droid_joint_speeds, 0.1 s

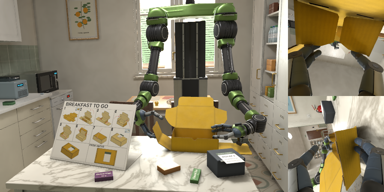R joints 24 13 60 107 -99 75, 561 -180 977, 32 88 -35, -12 -33 -94, 92, tips 0 -55 145, 12 54 147, -12 55 146. L joints 16 11 61 88 -67 164, 545 114 945, -5 -99 -13, 99 -4 -10, 77, tips 0 48 145, 12 -46 146, -12 -46 147. Torso joints 740. Base. Camera 1841 -29 1381, -97 -17 -18, -16 99 -4

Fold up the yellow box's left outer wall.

[0.00, 0.00, 0.00, 0.00, 0.00, 0.00, 0.28, 0.000, 0.000, 0.000, 0.000, 0.000, 0.000, 0.000, -0.015, 0.005, 0.00, 0.00, 0.00, 0.00, 0.00, 0.00, 0.40, 0.000, 0.000, 0.000, 0.000, 0.000, 0.000, 0.000, 0.000, 0.000, 0.000, 0.000, 0.000, 0.00]
